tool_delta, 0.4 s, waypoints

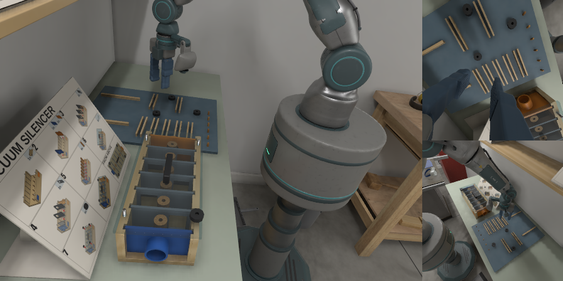R -105 436 913, 0 100 -1, 73 0 -68, 44. Base. Camera 621, 8 58 81, 99 -14 0

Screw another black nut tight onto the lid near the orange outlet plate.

R532450586500501467500 B500500500
